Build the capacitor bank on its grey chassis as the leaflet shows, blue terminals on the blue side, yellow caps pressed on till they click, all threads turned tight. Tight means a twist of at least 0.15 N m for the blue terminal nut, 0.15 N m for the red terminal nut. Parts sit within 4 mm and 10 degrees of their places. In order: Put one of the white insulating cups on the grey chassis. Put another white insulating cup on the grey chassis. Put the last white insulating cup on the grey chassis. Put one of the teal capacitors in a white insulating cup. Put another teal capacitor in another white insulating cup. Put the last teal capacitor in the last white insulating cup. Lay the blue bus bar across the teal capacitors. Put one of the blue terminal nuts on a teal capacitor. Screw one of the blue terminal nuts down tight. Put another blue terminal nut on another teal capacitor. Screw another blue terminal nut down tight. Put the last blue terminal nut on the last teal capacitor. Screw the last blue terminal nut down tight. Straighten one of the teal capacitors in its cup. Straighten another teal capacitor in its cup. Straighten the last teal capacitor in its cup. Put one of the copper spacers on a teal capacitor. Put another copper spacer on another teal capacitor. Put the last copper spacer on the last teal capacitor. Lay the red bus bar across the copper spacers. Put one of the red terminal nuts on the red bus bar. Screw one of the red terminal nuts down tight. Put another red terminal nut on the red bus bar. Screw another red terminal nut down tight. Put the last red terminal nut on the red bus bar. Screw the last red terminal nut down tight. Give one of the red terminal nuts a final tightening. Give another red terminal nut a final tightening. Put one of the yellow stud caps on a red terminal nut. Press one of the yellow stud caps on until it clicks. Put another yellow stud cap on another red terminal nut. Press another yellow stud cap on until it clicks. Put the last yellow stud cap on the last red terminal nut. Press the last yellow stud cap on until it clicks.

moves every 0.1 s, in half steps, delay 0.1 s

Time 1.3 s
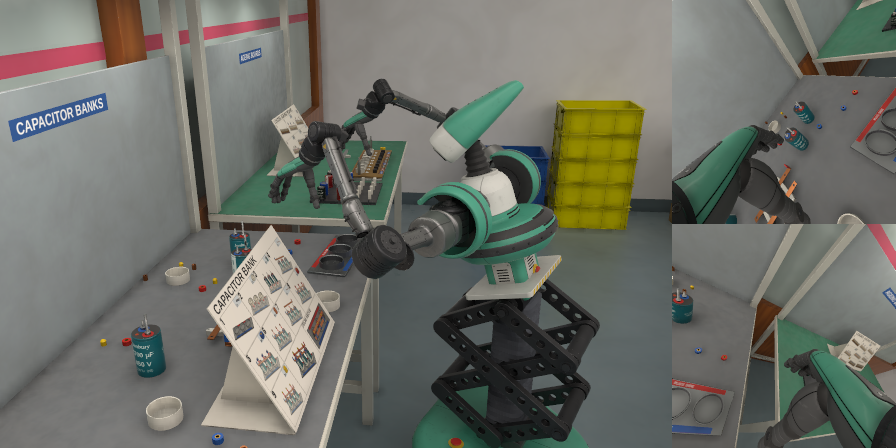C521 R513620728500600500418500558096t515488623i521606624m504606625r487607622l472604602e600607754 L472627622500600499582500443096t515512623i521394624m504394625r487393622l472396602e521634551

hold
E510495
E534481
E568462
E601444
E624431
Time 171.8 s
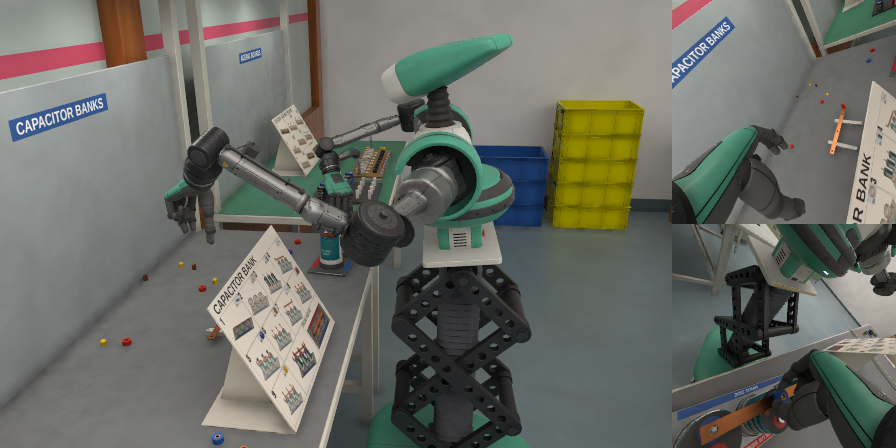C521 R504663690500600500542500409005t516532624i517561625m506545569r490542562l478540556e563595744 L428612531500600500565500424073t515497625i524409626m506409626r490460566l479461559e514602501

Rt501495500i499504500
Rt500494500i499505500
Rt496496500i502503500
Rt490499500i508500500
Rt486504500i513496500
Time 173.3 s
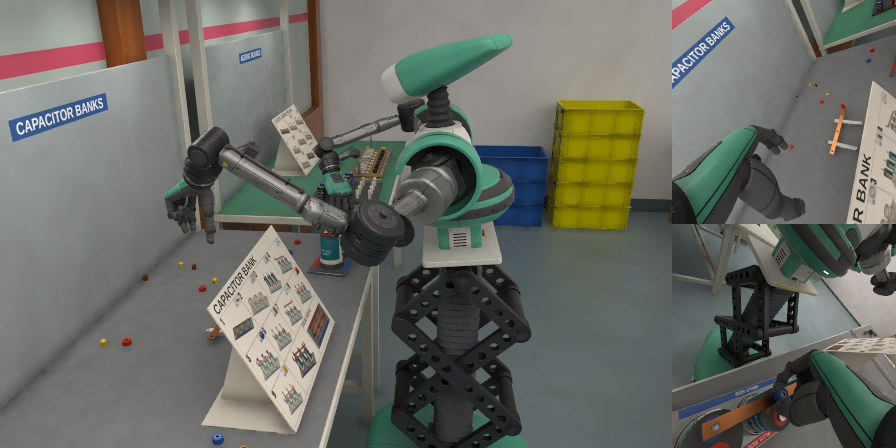C521 R504663690500600500542500409001t510534624i524556624m506545569r490542562l478540556e563595744 L428612532500600500565500424073t515497625i524409626m506409626r490460566l479461559e514602501

Rt508510496i495493497
Rt507511496i495492497
Rt507511496
Ri499491497
Rt498493501i498507501
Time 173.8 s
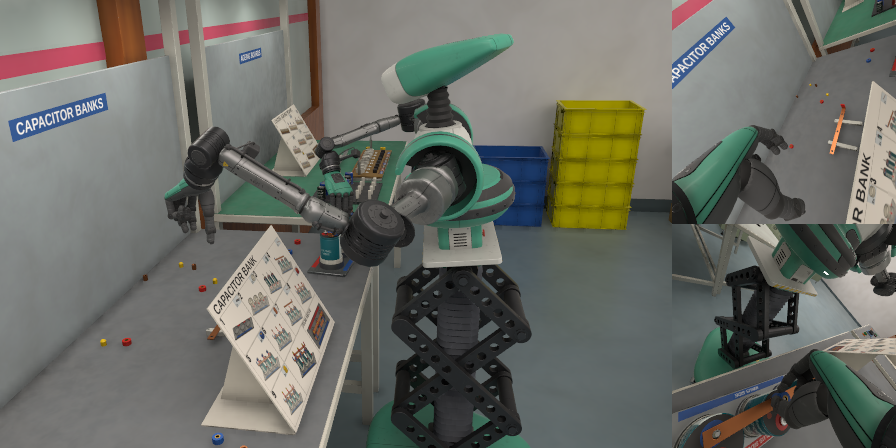C521 R504662690500600500542500409000t520537623i517557624m506545569r490542562l478540556e563595744 L428612532500600500565500424073t515497625i524409626m506409626r490460566l479461559e514602501

Rt496488501i498511501
Rt495488502i500510501
Rt491495500i506503500
R500500500t487501500i512498500
Rt485506500i513494500
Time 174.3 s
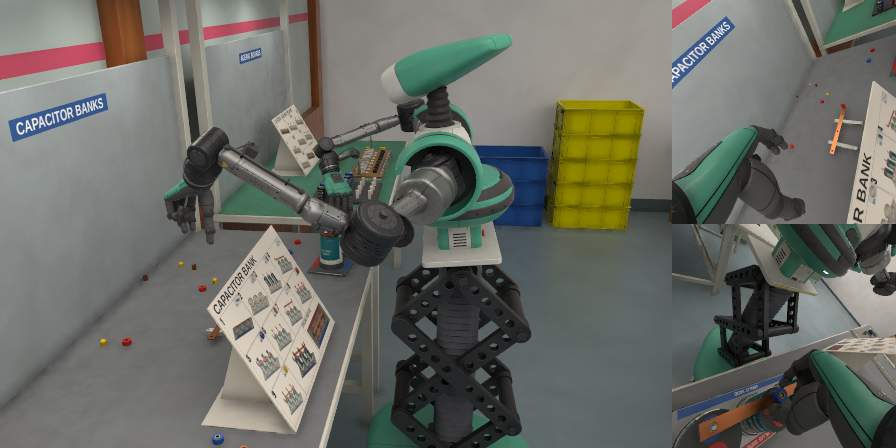C521 R504663690500600500542500409013t513527624i520566625m506545569r490542562l478540556e563595744 L428612532500600500565500424073t515497625i524409626m506409626r490460566l479461559e514602501

Rt490507500i508493500
Rt499509500i501492499
Rt506511499i495489498
Rt510512498i494488496
Rt510507499i495493498
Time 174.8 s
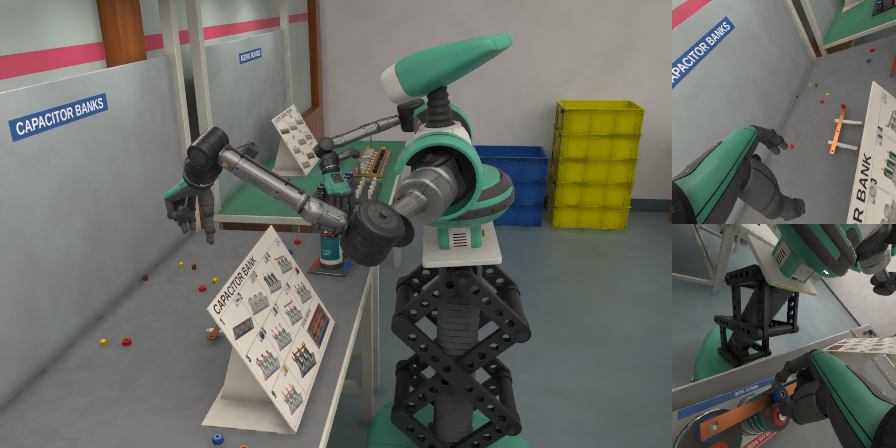C521 R504663690500600500542500409000t504536624i527555625m506545569r490542562l478540556e563595744 L428612532500600500565500424073t515497625i524409626m506409626r490460566l479461559e514602501

Ri496494497
Rt510507498i496494497
Rt510508497i495493496
Rt511509496
Rt511510496i495492496
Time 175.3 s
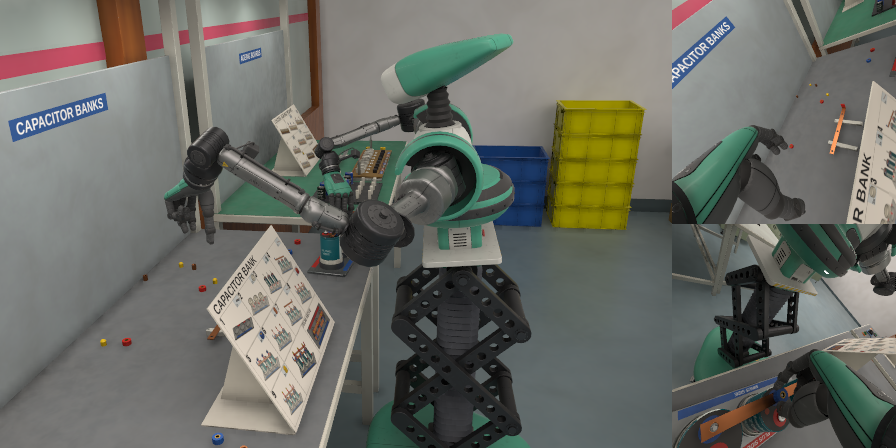C521 R504663690500600500542500409003t509533624i523559625m506545569r490542562l478540556e563595744 L428612532500600500565500424073t515497625i524409626m506409626r490460566l479461559e514602501

Ri495490496
Rt508511496
Rt507512496
Rt502498500i498502500
Rt501495500i498505500
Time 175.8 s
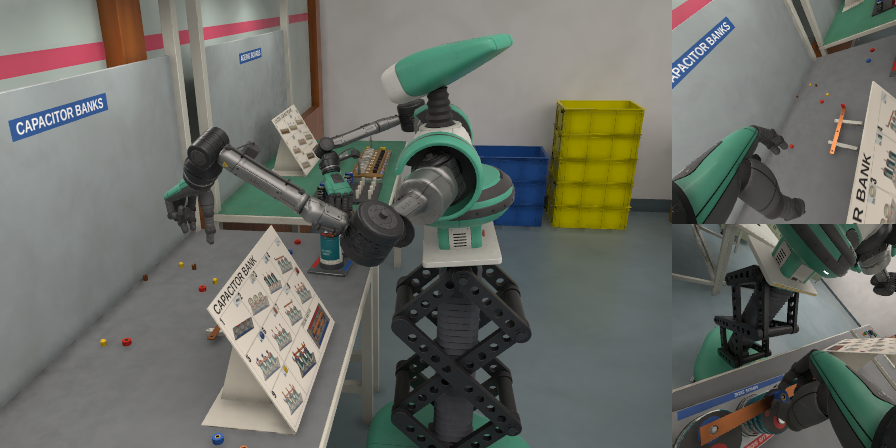C521 R504663690500600500542500409006t517532624i516562625m506545569r490542562l478540556e563595744 L428612531500600500565500424073t515497625i524409626m506409626r490460566l479461559e514602501

Rt500494500i499505500
Rt495496500i503503500
R500500500t489500500i509499500
Rt485505500i513495500
Rt488507500i512493500
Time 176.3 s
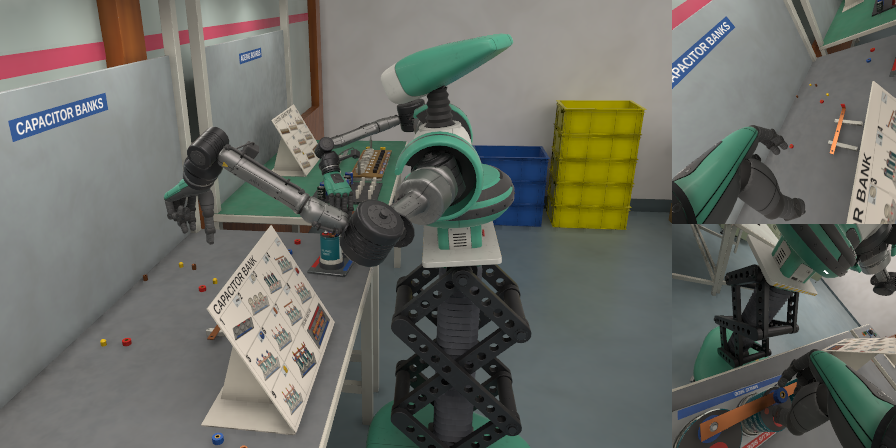C521 R504663690500600500542500409013t509527624i522566625m506545569r490542562l478540556e563595744 L428612532500600500565500424073t515497625i524409626m506409626r490460566l479461559e514602501

Rt496508500i505493500
Rt504510499i498490498
Rt508512498i493488496
Rt510509499i494491497
Rt509507499
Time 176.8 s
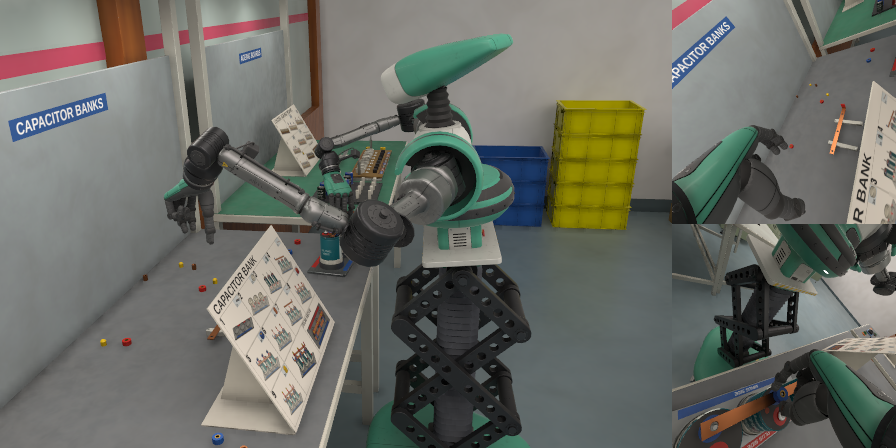C521 R504663690500600500542500409000t505536624i527555624m506545569r490542562l478540556e563595744 L428612532500600500565500424073t515497625i524409626m506409626r490460566l479461559e514602501

Rt509507498i496494497
Rt509508497i496494497
Rt509509497i495494497
Rt509509496i495494497
Rt508510496i495493497
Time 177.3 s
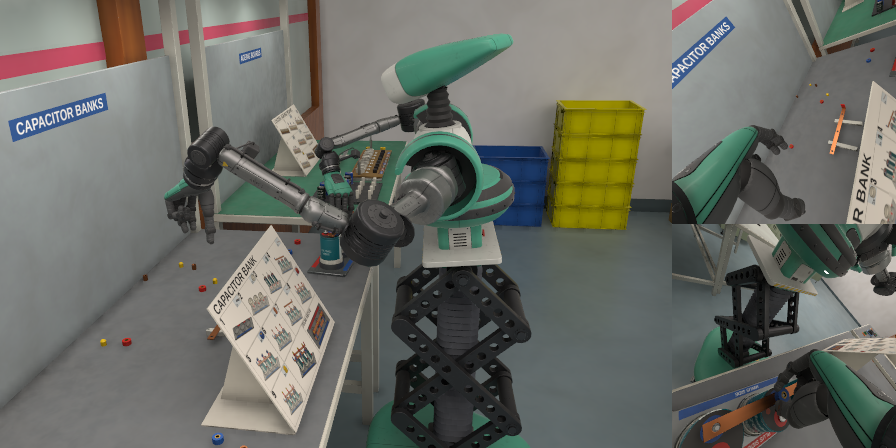C521 R504663690500600500542500409002t511534624i523557624m506545569r490542562l478540556e563595744 L428612532500600500565500424073t515497625i524409626m506409626r490460566l479461559e514602501

Rt507511496i495492497
Rt505511496i497492497
Rt499495501i497506501
Rt497489502i498510502
Rt497487502i498512502
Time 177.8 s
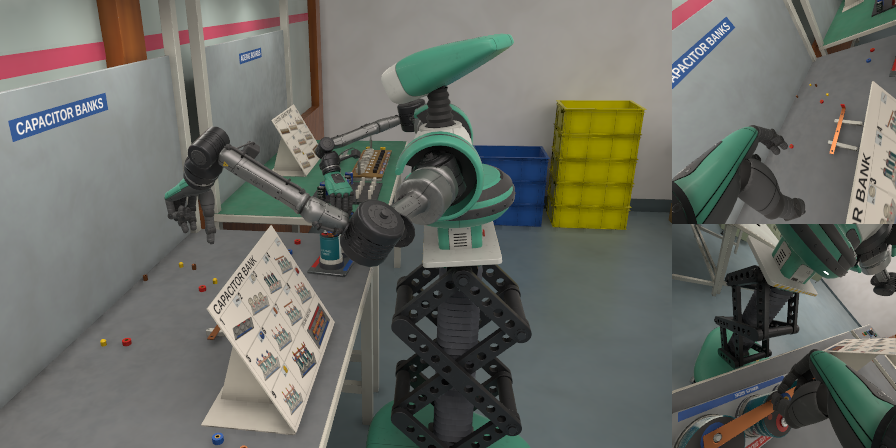C521 R504663690500600500542500409000t520537623i516558624m506545569r490542562l478540556e563595744 L428612532500600500565500424073t515497625i524409626m506409626r490460566l479461559e514602501

Rt495492500i501506500
Rt491498500i507501500
Rt487503500i513497500
Rt486507500i513494500
Rt492508500i507493499
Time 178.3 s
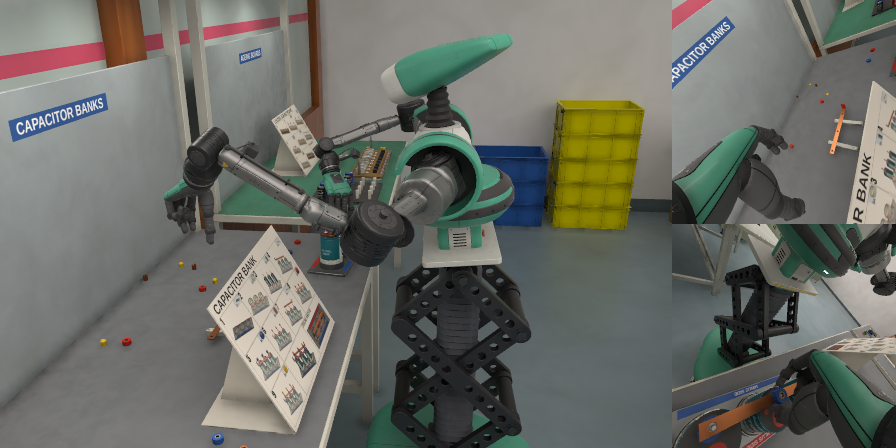C521 R504663690500600500542500409011t506529624i526565625m506545569r490542562l478540556e563595744 L428612532500600500565500424073t515497625i524409626m506409626r490460566l479461559e514602501

Rt501509500i500491499
Rt507511499i495489498
Rt510512498i494488497
Rt510507499i495493498
Ri495494497
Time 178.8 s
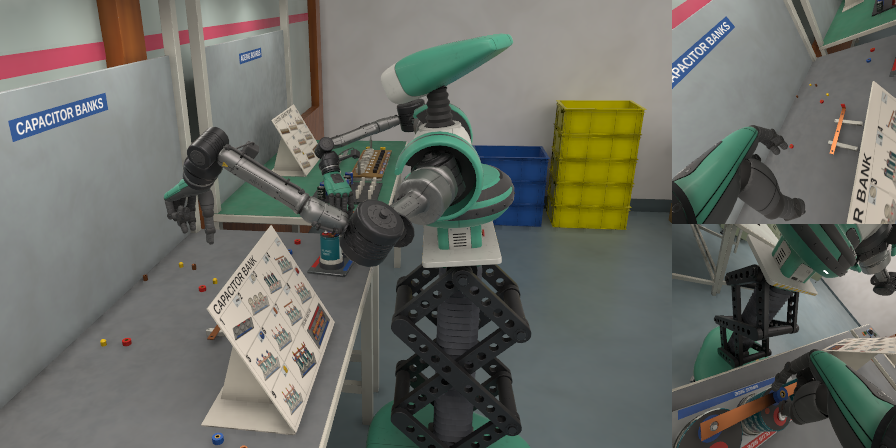C521 R504663690500600500542500409000t505536624i527555625m506545569r490542562l478540556e563595744 L428612532500600500565500424073t515497625i524409626m506409626r490460566l479461559e514602501

Rt509507498
Rt509508497i495493496
Rt510509496i495493496
Rt510510496i495492496
Ri496492497
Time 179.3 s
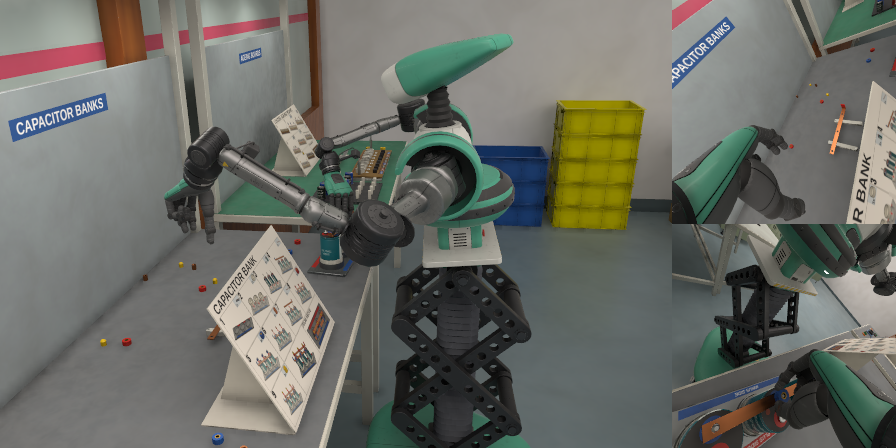C521 R504663690500600500542500409003t512533624i521558624m506545569r490542562l478540556e563595744 L428612532500600500565500424073t515497625i524409626m506409626r490460566l479461559e514602501

Rt507511496i497491497
hold
Rt500496500i498504500
Rt497491501i498508501
Rt496490501
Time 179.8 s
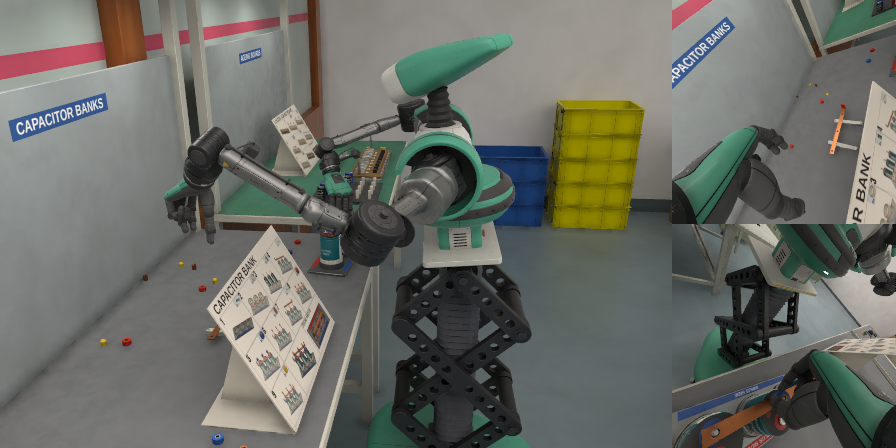C521 R504663690500600500542500409004t520534623i516561625m506545569r490542562l478540556e563595744 L428612532500600500565500424073t515497625i524409626m506409626r490460566l479461559e514602501

Rt492495500i504503500
R500500500t488501500i511498500
Rt486505500i514495500
Rt489508500i510493499
Rt497508500i503492499
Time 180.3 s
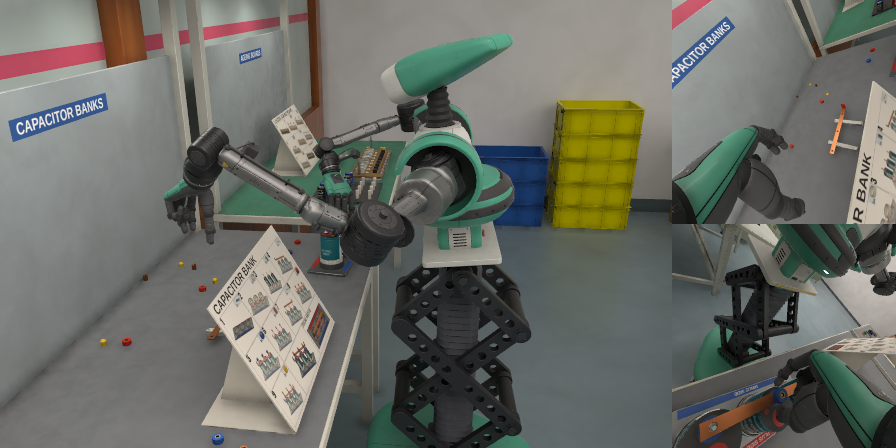C521 R504663690500600500542500409009t504530624i528563625m506545569r490542562l478540556e563595744 L428612532500600500565500424073t515497625i524409626m506409626r490460566l479461559e514602501

Rt505511499i496490498
Rt509512498i493488497
Rt510508499i495492498
hold
Rt510507498i496494497
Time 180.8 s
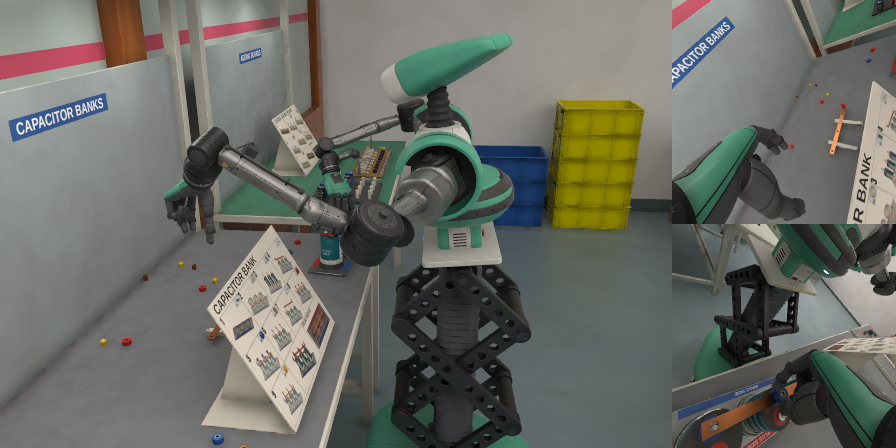C521 R504663690500600500542500409000t505536624i527556625m506545569r490542562l478540556e563595744 L428612532500600500565500424073t515497625i524409626m506409625r490460566l479461559e514602501

Rt510508497i495493496
Rt510509497i494493496
Rt510510496i494492496
Rt510511496i495491496
Rt509512496i496490496
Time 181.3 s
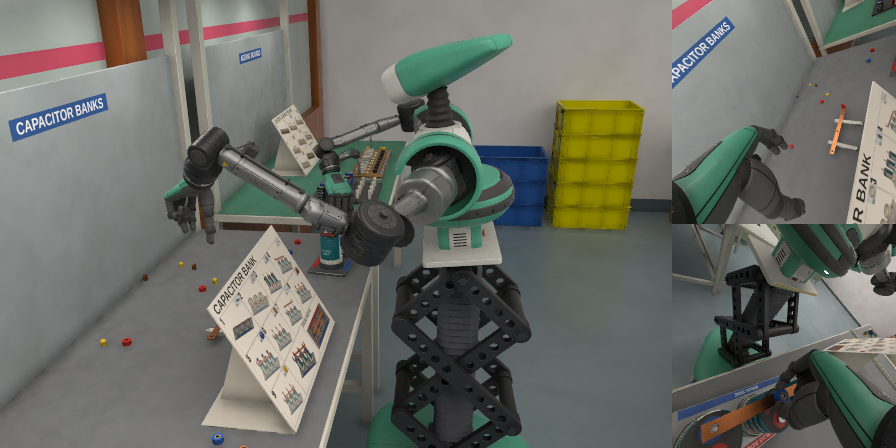C521 R504663690500600500542500409005t512532624i519561625m506545569r490542562l478540556e563595744 L428612532500600500565500424073t515497625i524409626m506409626r490460566l479461559e514602501

Rt507512496
Rt502498500i498501500
Rt500495500i499505500
Rt499493500i499505500
Rt496495500i502503500
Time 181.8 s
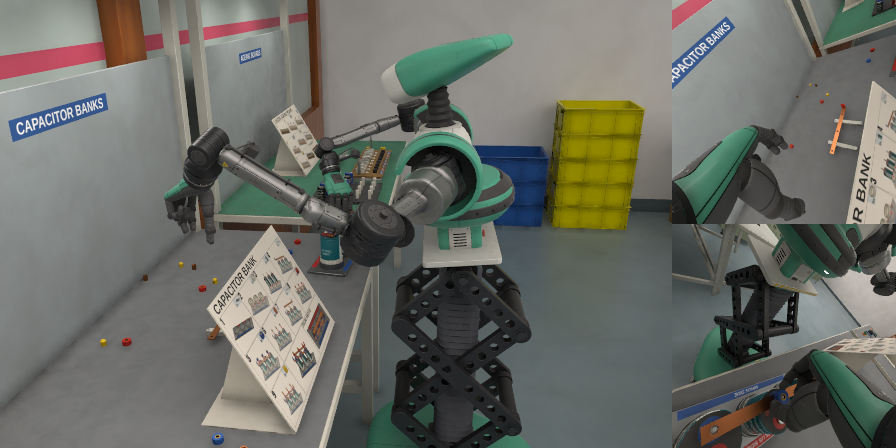C521 R504663690500600500542500409010t517530624i515565625m506545569r490542562l478540556e563595744 L428612532500600500565500424073t515497625i524409626m506409626r490460566l479461559e514602501

Rt491499500i509500500
Rt486504500i513496500
Rt487507500i513493500
Rt494508500i506493500
Rt502510499i498491498
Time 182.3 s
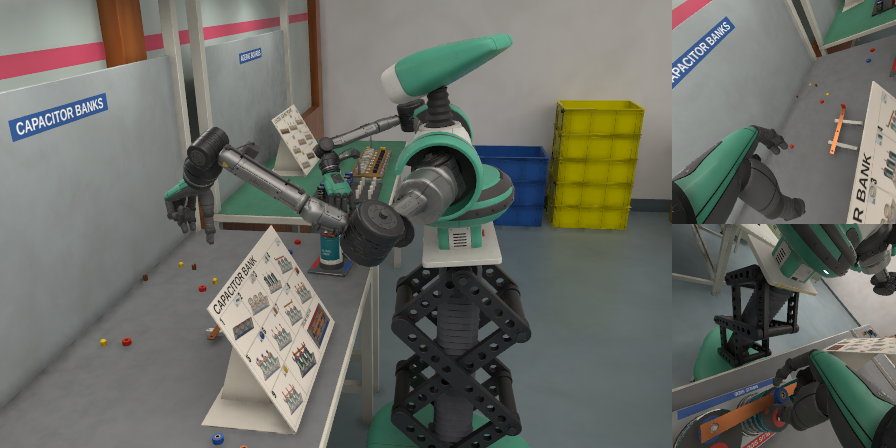C521 R504663690500600500542500409007t503531624i530561625m506545569r490542562l478540556e563595744 L428612532500600500565500424073t515497625i524409626m506409626r490460566l479461559e514602501

Rt507512498i493488497
Rt509512498i494489496
Rt509507499i496493498
Rt510507499
Rt510508498i495494497
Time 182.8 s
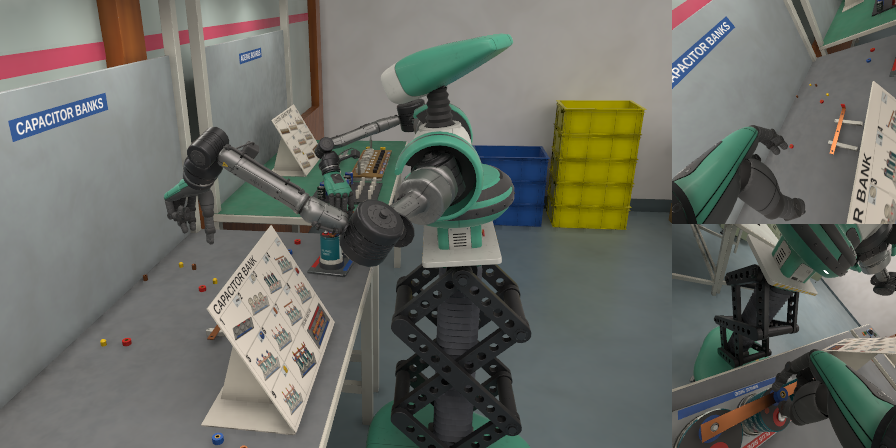C521 R504663690500600500542500409000t506535624i526556625m506545569r490542562l478540556e563595744 L428612532500600500565500424073t515497625i524409626m506409626r490460566l479461559e514602501

Rt511508497
Rt511509496i495493496
Rt511510496i495492496
Rt509511496i495491496
Rt507512496
